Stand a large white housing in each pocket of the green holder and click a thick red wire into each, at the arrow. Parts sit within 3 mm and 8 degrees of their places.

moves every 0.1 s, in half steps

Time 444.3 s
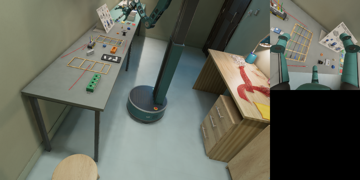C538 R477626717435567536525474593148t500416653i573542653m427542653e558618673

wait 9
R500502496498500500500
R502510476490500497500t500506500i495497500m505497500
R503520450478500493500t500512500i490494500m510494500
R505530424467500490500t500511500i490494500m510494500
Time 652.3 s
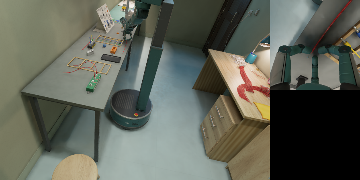C538 R507700746500600500400500497020t500481636i516509636m484509636e508637682

R500518498
R500514498
R500508500
hold
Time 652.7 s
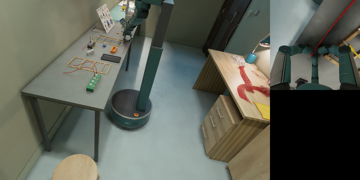C538 R507703745500600501400500497020t500482636i516509636m484509636e508636682

R500508500498500500500
Rt500502500i498499500m502499500
Rt500504500i496498500m504498500
hold
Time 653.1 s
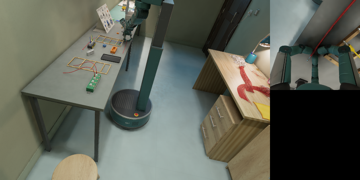C538 R507703745500600501400500497016t500484636i514508636m486508636e508636682

Rt500504501i497498501m504498501
R500506498t500503501i497498501m503498501
Rt500503501i497498501m503498501
Rt500498501i499499501m504498501
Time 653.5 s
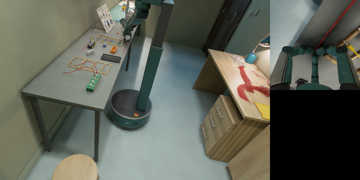C538 R507703745500600501400500498007t500488636i511506636m490506636e508636682

Ri501501500m504498500
Rm504497500
Rm504498500
Rt500501500i499500500m501500500
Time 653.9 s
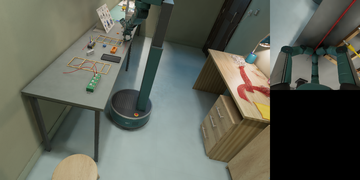C538 R507703746500600501400500498006t500486636i511506636m493504636e508636682

Rt500503499i496498498m502499498
Rm503498497
Rt500503499
hold
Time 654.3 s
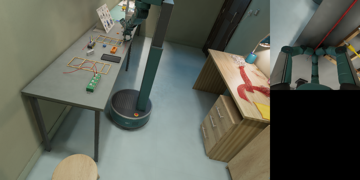C538 R507703746500600501400500498005t500487635i509505635m493504636e508636682

R500500498
R500492498
R500480498
R502470498
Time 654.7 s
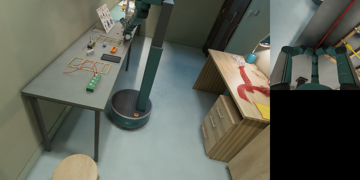C538 R507701745500600500400500497005t500487636i509505635m493504636e508637682

R500466498
R500468500
R500480500
hold
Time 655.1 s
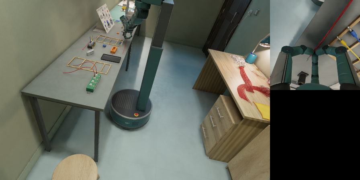C538 R507695745500600500400500497005t500487636i509505635m493504636e509637681

hold
hold
R500484500510500501500
R500468498522500503500
R500454496532500506500
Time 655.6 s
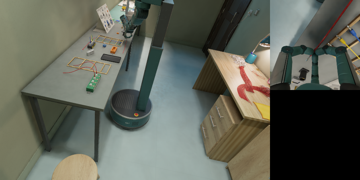C538 R507693745499600505400500497005t500487636i509505635m493504636e509642678

R500444494540500507500
R498438494544500507500
R496440494544500509500
R493442492543500511500
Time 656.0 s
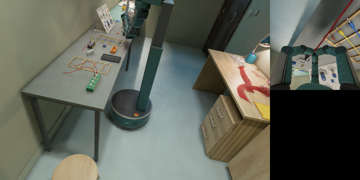C538 R506679745493592538400494496005t500487636i509505635m493504636e512652666

R485446487541502513500
R469454480539504517500
R454462471537504522500
R436472460534502528500
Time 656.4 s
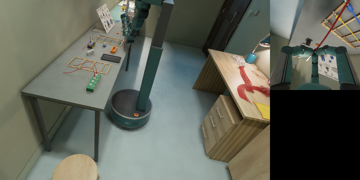C538 R501669742486578561401485496005t500487636i509505635m493504636e513659654

R423478449530502532500
R414482438526500536500
R410482430522498537500
R413482424518496537500
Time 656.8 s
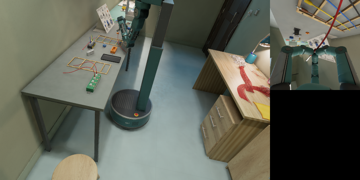C538 R484664731470557576408463491005t500487636i509505635m493504636e514665639

R413480420516494539500
R413480418512490539500
R417478417508488539500
R421478413504488536500
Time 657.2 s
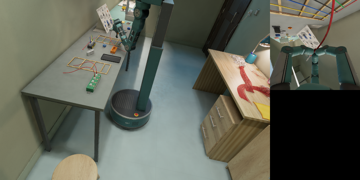C538 R462658711450535579425437481005t500487636i509505635m493504636e517667628

R422480409502486534500
R424482407498486534500
R428482403494484534500
R430482403492484532500
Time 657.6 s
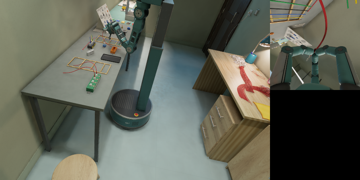C538 R445653690436521574445420475005t500487636i509505635m493504636e520668622

R432482401492482530500
R436484398488482529500
R443484396486482527500
R447484394484482527500
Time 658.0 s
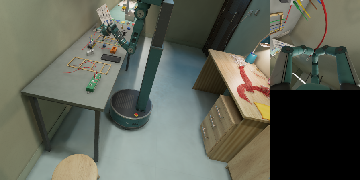C538 R431649668424511564467409477005t500487636i509505635m493504636e520668619

R447484390482484527500
R451484389480484525500
R455484387478484523500
R461484385477484521500
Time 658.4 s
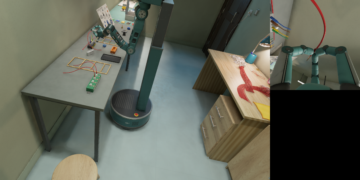C538 R420646643416505554487402488005t500487636i509505635m493504636e517668617

R467484386475486520500
R469482384473486520500
R474484382471486518500
R480482380469488516500
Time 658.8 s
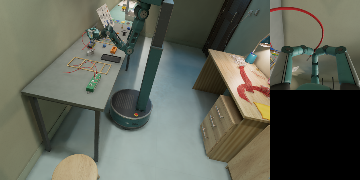C538 R413642617411502545502400508005t500487636i509505635m493504636e512667611

R486482379465490514500
R490480381463492512500
R494480379463492510500
R498480380461494508500
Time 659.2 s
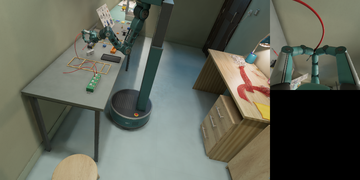C538 R411638590408504539510407535005t500487636i509505635m493504636e505664602

R504480380458496503500
R510478380456496501500
R514478383456498499500
R519478387458500497500
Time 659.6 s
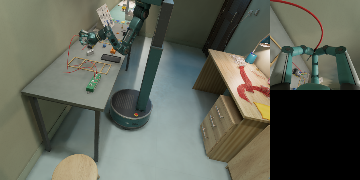C538 R413634564407515534511423563005t500487636i509505635m493504636e500658589

R523476389456500495500
R527476392456500491500
R531478396457502489500
R534476402459504487500
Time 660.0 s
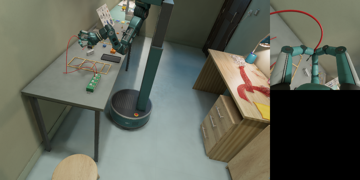C538 R417629543409528529509443582005t500487636i509505635m493504636e498651575

R536476404459504485500
R538476408459506483500
R542474412461506479500
R543474417461508477500
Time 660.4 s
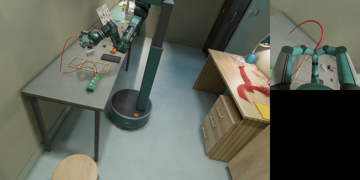C538 R426625522414547522508470595005t500487636i509505635m493504636e498641563

R543476423463508480500
R536480438471506482500
R525486456479504487500
R514494477488502493500
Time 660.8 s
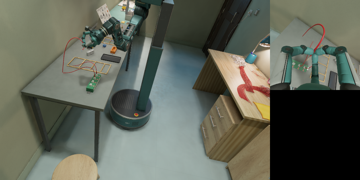C538 R435620505424564512511493599005t500487636i509505635m493504636e499632555

R504498494
hold
hold
hold
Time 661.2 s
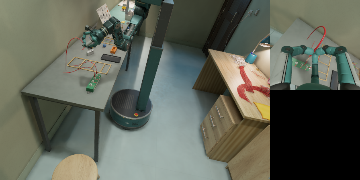C538 R436620504424564512511495599005t500487636i509505635m493504636e499632554

hold
hold
hold
R500508500e500508500
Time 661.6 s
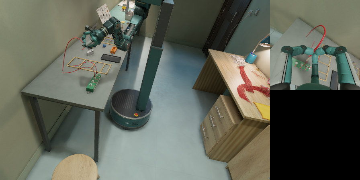C538 R436620504424564512511495599005t500487636i509505635m493504636e499632554

R500520500e500520500
R500534500e500534500
R500544500e500544502
R500554500e502550504
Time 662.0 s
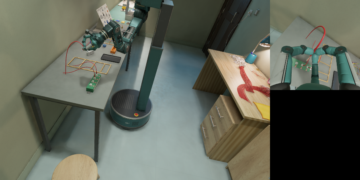C538 R436626504424564512511495599005t500487636i509505635m493504636e499639555

R500548500e500546504
R500542502e500542502
R500538502e498540500
R500540500e498542500
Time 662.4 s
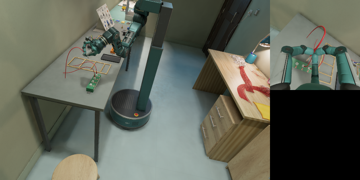C538 R436637504424564512511495599005t500487636i509505635m493504636e499649555

R500540500e498542500
R500542500e500542500
R500540500e500540500
R500538500e498538500
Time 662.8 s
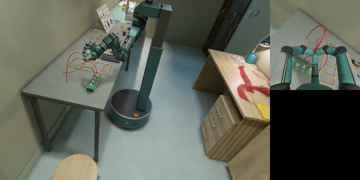C538 R435647504424564512511495599005t500487636i509505635m493504636e499658555

R500528500e496532496
Re496518496
hold
hold
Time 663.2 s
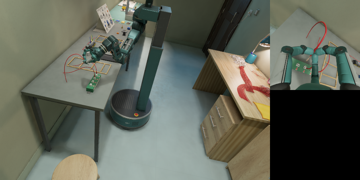C538 R435650504424564511511495599005t500487636i509505635m493504636e499662554

hold
hold
R510518501501500508500
R522536499501500520500
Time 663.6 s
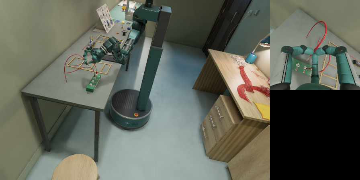C538 R437653504422561512511495599005t500487636i509505635m493504636e500664555

R536552498504500530500
R544562499506500538500
R546570499505500542500
R540568499505500542500
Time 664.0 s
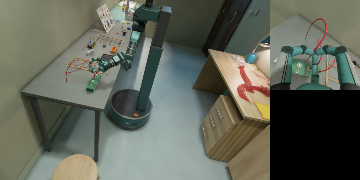C538 R445665504408536514512495599005t500487636i509505635m493504636e513678565

R528564500505500542500
R518558499505500542500
R510548499504500532500
R506536498503498520500
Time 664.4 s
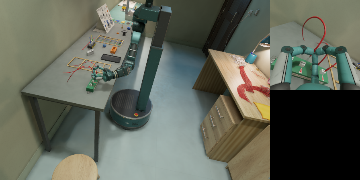C538 R449676503402510514514495599005t500487636i509505635m493504636e520686575

R502524500501500510500
R498514502
R498506502
hold
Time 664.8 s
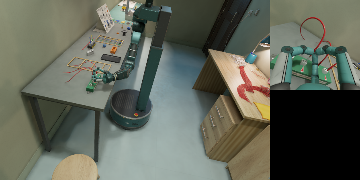C538 R449679504401507514514495599005t500487636i509505635m493504636e520687576

R500500500
hold
hold
hold
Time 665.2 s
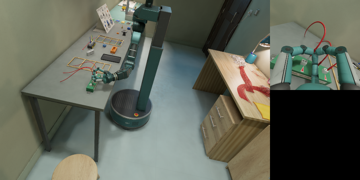C538 R449679504401507514514495599005t500487636i509505635m493504636e520687576

hold
hold
R500504500502500502500
R500508502
R500510502
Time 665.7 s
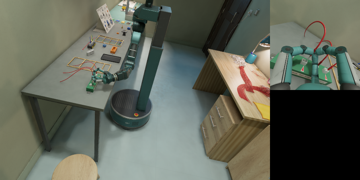C538 R449680504401506515514494599005t500487636i509505635m493504636e520687577

R500508500
R500508500
R500510500
R500510500
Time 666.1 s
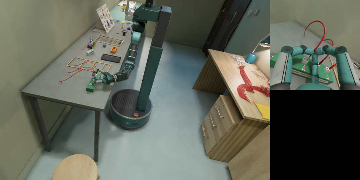C538 R449682504401506514514494599005t500487636i509505635m493504636e520687577

R500508502
R500504502
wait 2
Rt500502499m502499498
Rt500498500i503502500m497502500
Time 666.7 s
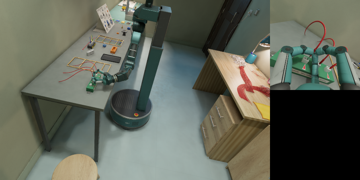C538 R449682504401506514514494599005t500487636i509505635m493504636e520688577

Rt500493501i508504501m491505501
Rt500492501i509505501m489506501
Ri507504501m489506501
Rm490506501
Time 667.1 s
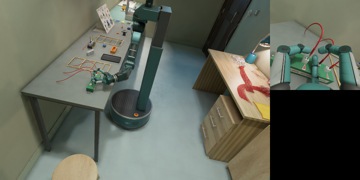C538 R449682504401506514514494599021t500479637i517510636m486508635e520687577

Rm491505501
Rm492505502
R498506502498500496500
R496504502495500484500m493504503
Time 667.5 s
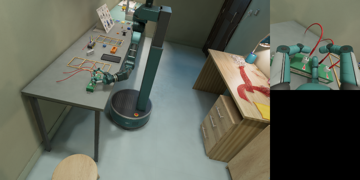C538 R449681504401508515514494599026t500478637i519511636m482510635e520687577

R494502500492500471500
R494496500487502459500
R496492498485502453500
R498492498487500451500m503498500
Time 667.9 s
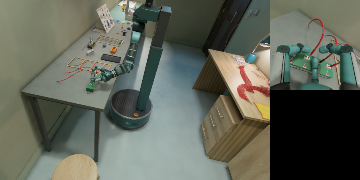C538 R448682504408537514514499599030t500478637i519511636m476514637e518685573

R498494498489500449500m505497499
R496496498491500447500
R496498498493500447500
R498500498493500447500
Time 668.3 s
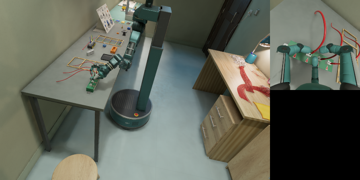C538 R448682503429569510514500599027t500478637i519511636m481511637e510679567

R498500498493500447500
R498500500493500447500
R498500500493500449500
R498502500491500449500
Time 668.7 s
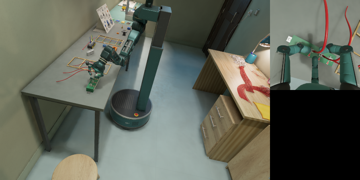C538 R449683503460592506514499599027t500478637i519511636m481511637e499671563

R498500500493500453500
R500500500494500464500
R500500498496500476500
hold
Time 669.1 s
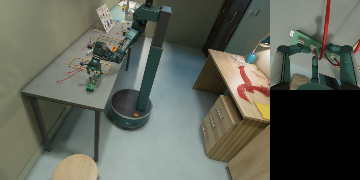C538 R450684502487599502514500599027t500478637i519511636m481511637e490666563

hold
hold
R498502500502500496500
R496504500505500492500t500502500i498499500m503499500
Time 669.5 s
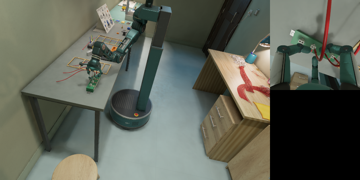C538 R450684502489599502514499599027t500478637i519511636m481511637e489665562

Rt500505500i496498500m504497500
R500500500500500498500i496498500
Rt500504500i496498500m504497500
Rt500504500i496498500m504497500
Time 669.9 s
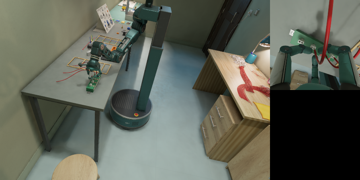C538 R449684502492600504514498599017t500483637i515509636m485508637e488664562

Rt500504500i496498500m504497500
Rt500504500i496497500m505497500
Rt500505500i496497500m505497500
Rt500505500i496497500m505497500
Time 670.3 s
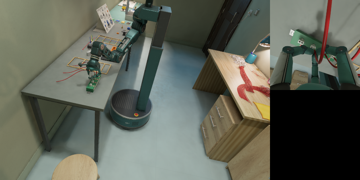C538 R449684502492600503514498599006t500488637i510506637m491505637e488664562

Rt500503500i499500500m505497500
Rt500503497i495497496m505497496
Rt500510491i486492487m513493487
Rt500514488i481489482m517490482
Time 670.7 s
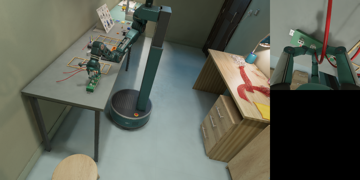C538 R449684502492600503514498599001t500491636i509505636m494504636e488664562

hold
Rm518490482
R500504500500500506500t500515487i480488480m520489479
R502508500499500512500t500517485i478487477m521488476
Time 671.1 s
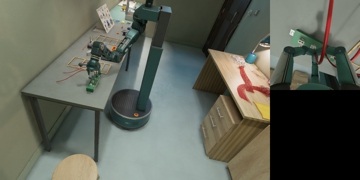C538 R450684502490599503514498599001t500491636i508505636m494504636e489664562

R504510502499500514500t500518484i477487476m522487475
R504512502501500514500
R502514500501500512500
R502516500499500508500
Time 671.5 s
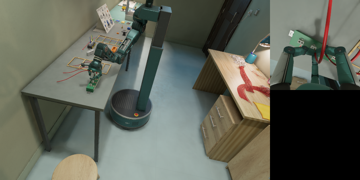C538 R450686502481598503514500599001t500491636i508505636m493504636e493668563

R500514500
R498516502
R498518500
R498520500
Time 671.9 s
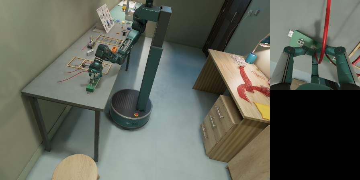C538 R451687502479598502514501599001t500491636i508505636m493504636e494669564

R498520500
R498520502
hold
R496514500
